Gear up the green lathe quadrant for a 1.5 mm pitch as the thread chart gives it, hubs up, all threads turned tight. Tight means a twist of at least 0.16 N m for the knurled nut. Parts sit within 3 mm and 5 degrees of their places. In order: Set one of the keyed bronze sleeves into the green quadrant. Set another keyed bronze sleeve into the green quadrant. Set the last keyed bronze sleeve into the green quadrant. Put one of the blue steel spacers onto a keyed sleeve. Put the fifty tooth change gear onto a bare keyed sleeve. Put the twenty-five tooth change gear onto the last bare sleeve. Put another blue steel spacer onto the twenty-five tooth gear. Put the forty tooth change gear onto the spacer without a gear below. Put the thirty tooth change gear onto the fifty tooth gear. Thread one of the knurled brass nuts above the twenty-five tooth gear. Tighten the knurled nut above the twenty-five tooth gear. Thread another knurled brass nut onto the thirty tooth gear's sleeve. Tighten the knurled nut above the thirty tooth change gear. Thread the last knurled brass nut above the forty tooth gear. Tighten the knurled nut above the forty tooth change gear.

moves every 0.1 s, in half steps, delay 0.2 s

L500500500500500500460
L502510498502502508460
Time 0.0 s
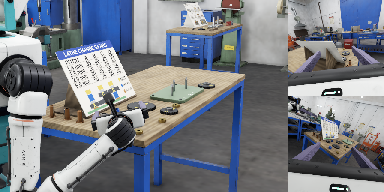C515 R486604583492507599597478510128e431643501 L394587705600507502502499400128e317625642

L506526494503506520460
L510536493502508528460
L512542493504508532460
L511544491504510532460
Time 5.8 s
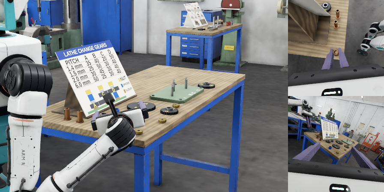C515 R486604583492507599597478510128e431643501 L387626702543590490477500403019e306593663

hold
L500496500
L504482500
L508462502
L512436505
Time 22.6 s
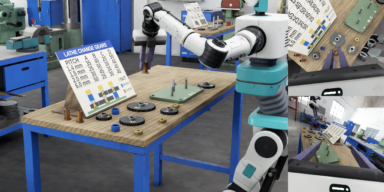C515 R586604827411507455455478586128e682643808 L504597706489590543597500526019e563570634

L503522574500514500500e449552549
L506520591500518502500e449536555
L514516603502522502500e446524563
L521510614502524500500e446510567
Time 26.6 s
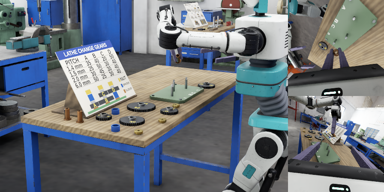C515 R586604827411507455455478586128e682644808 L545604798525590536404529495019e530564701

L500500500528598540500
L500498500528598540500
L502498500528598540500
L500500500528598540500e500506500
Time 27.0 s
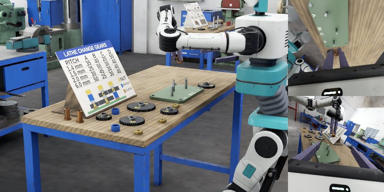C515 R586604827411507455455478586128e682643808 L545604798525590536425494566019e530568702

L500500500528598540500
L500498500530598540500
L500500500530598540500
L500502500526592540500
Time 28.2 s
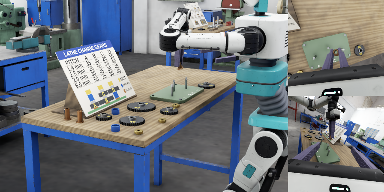C515 R586604827411507455455478586128e682643808 L545613798490595530557480580019e530566708

L500522498494504534500
L500518500494504530500
L500510500497502518500
hold
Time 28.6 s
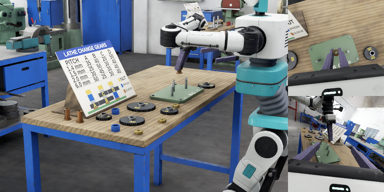C515 R586604827411507455455478586128e682643808 L545617797466590527561499579019e531564714

hold
L489504511
L479508521500502498500
L477514523
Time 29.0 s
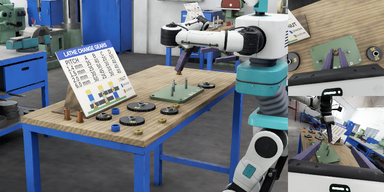C515 R586604827411507455455478586128e682643808 L544618798464589527561501579019e531564715

L479516519502502498500
L487520511
L496524504
L500524500
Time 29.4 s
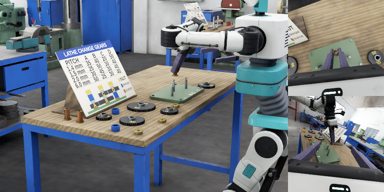C515 R586604827411507455455478586128e682643808 L540622802466590527563500578019e531567716

L502522500
L502520500
L500518500
L500512500
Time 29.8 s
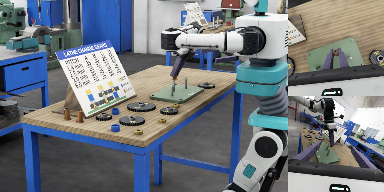C515 R586604827411507455455478586128e682643808 L540627802466590528562500578019e531569716

hold
hold
hold
L500514500
L500530500
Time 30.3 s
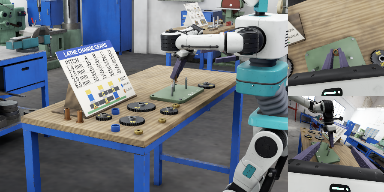C515 R586604827411507455455478586128e682643808 L540629802466590528562500578019e531570716

L500540500
L500540500
L500532498
L500522498
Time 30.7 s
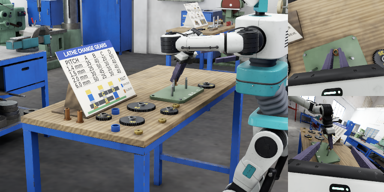C515 R586604827411507455455478586128e682643808 L540635802466590528562500578019e532574716

L500512500
hold
hold
L500504500
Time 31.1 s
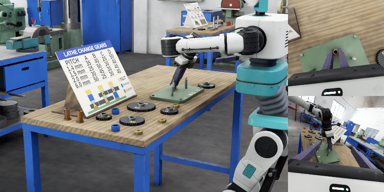C515 R586604827411507455455478586128e682643808 L540638802465590528562500578019e532575716

L500500500
hold
hold
L500486502
L500468502
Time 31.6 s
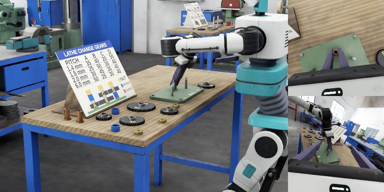C515 R586604827411507455455478586128e682643808 L540638802466590528562500578019e532575716

L502452502
L502444500
L500434498
L503434488
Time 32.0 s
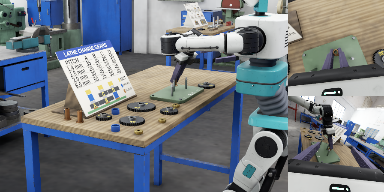C515 R586604827411507455455478586128e682643808 L540631803466590528563500578019e531571716

L512452463
L520474441500498500500
L517490445
L510494463
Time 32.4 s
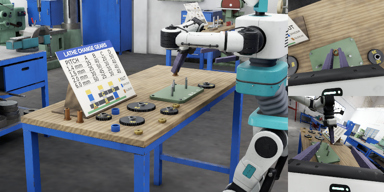C515 R586604827411507455455478586128e682643808 L542619797466590528563500578019e530566711

L505498480
hold
hold
hold
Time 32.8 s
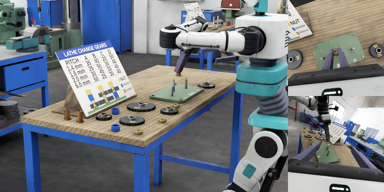C515 R586604827411507455455478586128e682643808 L544618790466590528562500579019e530565707

L487504511
L477508521
L475512522500502500500
L479516521
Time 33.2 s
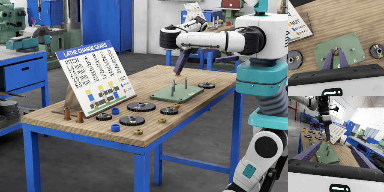C515 R586604827411507455455478586128e682643808 L542619792466590527562500579019e530566708

L487520511
L496524504
L500524500
L500522500e500502500
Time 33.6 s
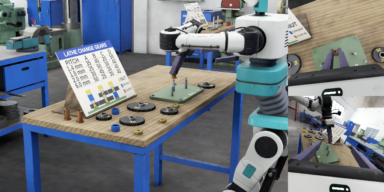C515 R586604827411507455455478586128e682643808 L539623795466590528563500578019e530568708

L500520500e500504498
L500518500
L500512498
L500508500
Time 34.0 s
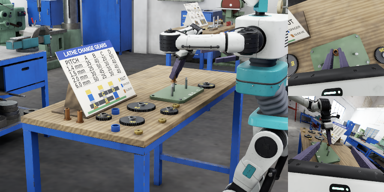C515 R586604827411507455455478586128e682642808 L539627795466590528562500578019e530570708

hold
hold
hold
hold
L500516500
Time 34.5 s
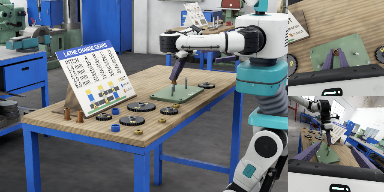C515 R586604827411507455455478586128e682643808 L539629795466590528562500578019e530570708

L500532500
L500542500
L500540500
L500532500
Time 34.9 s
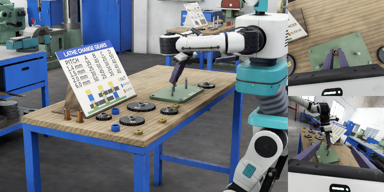C515 R586604827411507455455478586128e682643808 L539634795466590528563500578019e530573708

L500520500
L500510500
hold
L500504500500500500500
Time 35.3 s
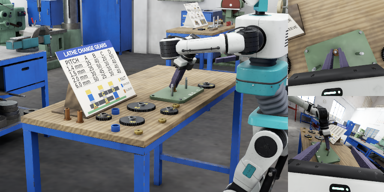C515 R586604827411507455455478586128e682643808 L539639795466590528562500578019e531576708

hold
hold
L500502500
L500500500500500500529
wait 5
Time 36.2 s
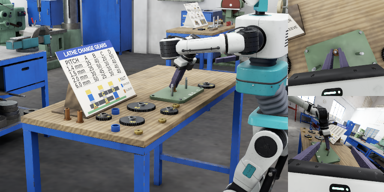C515 R586604827411507455455478586128e682643808 L539639795465590528562500578032e531576708

L500496500
L502480498
L502458496
L504432494
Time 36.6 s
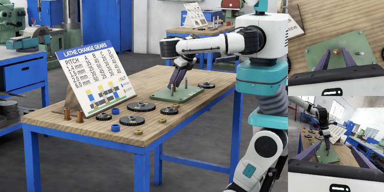C515 R586604827411507455455478586128e682643808 L539638795465590528562500578048e530575708

L501418486500498500488
L478430463500492500500
L452456439500486500500
L436480426500482502500
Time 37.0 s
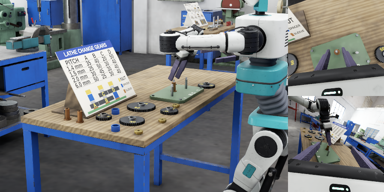C515 R586604827411507455455478586128e682643808 L539623792465589528562500579047e530567704

L431494420500480502500
L427498417500478502500
L427498417500478502500
L427498417500478502500
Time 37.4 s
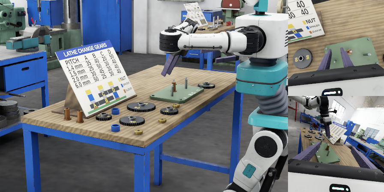C515 R586604827411507455455478586128e682643808 L525619776461589523550500587036e530567686

L427500417500480502500
L429500415500480504500e522498429
L429500415500478504500e528494438
L427498417502478502500
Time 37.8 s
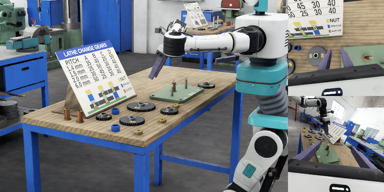C515 R586604827411507455455478586128e682643808 L508619757456588517536500593036e535567669

L427498417500478502500
L427498417500480502500
L427498417500480502500
L429498417500478504500
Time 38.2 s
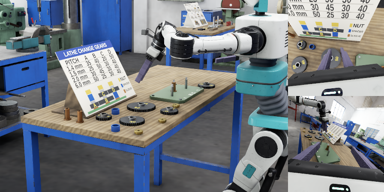C515 R586604827411507455455478586128e682643808 L493619739453588510520500598036e541567658

L429498417500478504500
L429498417500480502500
L427500417500480502500
L427500417500478504500
